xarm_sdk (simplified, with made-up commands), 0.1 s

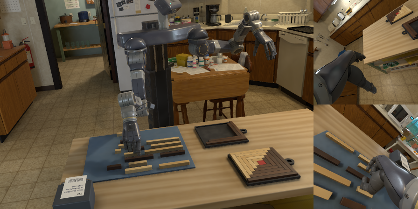R 601 -433 44, 1 4 -100, 95 -31 0, 11, tips 17 29 107, 17 65 108, 6 43 74, -10 40 66, -22 39 59. L 393 432 284, 0 0 -100, -100 0 0, 96, tips 15 12 123, 21 -106 124, 4 -106 125, -13 -107 122, -28 -104 102. Base. Camera 1614 -761 696, -85 36 -38, 42 90 -8
right.set_servo_cartesian([601.0, -433.4, 44.3, 179.9, -2.3, 71.9])
right.set_gripper_position(94)
right.move_thumb(17.2, 28.7, 106.6)
right.move_index(17.4, 65.5, 107.6)
right.move_middle(6.1, 43.2, 74.0)
right.move_ring(-9.9, 40.1, 65.7)
right.move_little(-21.6, 38.9, 59.2)
left.set_servo_cartesian([392.7, 432.0, 284.1, 179.8, -0.1, -90.0])
left.set_gripper_position(850)
left.move_thumb(15.1, 12.0, 123.1)
left.move_index(21.1, -105.7, 124.2)
left.move_middle(4.0, -106.2, 125.3)
left.move_ring(-12.5, -106.9, 121.5)
left.move_little(-28.1, -104.4, 102.2)
base.move(0.0, 0.0, 0.0)

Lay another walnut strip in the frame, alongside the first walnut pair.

right.set_servo_cartesian([600.3, -431.5, 35.8, 179.9, -2.3, 72.0])
right.set_gripper_position(95)
right.move_thumb(17.7, 28.5, 106.3)
right.move_index(17.2, 65.2, 107.5)
right.move_middle(5.7, 43.5, 73.8)
right.move_ring(-10.0, 40.1, 65.8)
right.move_little(-21.4, 39.0, 59.3)
left.set_servo_cartesian([392.7, 431.7, 284.2, 179.8, -0.2, -90.0])
base.move(0.0, 0.1, 0.0)
